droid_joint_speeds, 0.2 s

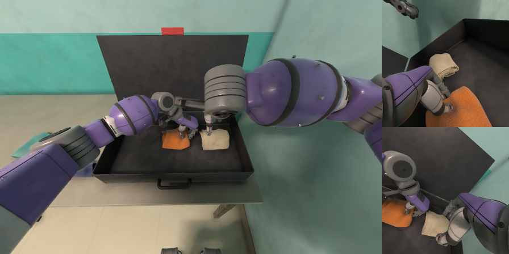R joints 109 34 -85 128 51 -104 102, 450 -66 202, 0 1 -100, 97 -24 0, 48, tips 15 15 124, 21 78 125, 4 78 125, -13 79 122. L joints 83 23 -69 73 83 -64 -47, 532 12 29, 0 7 -100, -7 100 7, 13, tips 15 -23 124, 21 -52 126, 4 -51 126, -12 -50 122. Torso joints 440. Base. Head 0 49. Camera 160 0 520, 66 0 -75, 0 -100 0

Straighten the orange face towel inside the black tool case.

[0.00, 0.00, 0.00, 0.00, 0.00, 0.00, 0.00, 0.50, 0.000, 0.000, 0.000, 0.000, 0.000, 0.000, 0.000, 0.000, 0.000, 0.000, 0.000, 0.000, 0.00, 0.00, 0.00, 0.00, 0.00, 0.00, 0.00, 0.96, 0.005, -0.036, -0.005, 0.000, 0.006, -0.004, 0.000, -0.001, -0.004, 0.000, 0.000, 0.000, 0.000, 0.000, 0.000, 0.00, 0.00, 0.00]
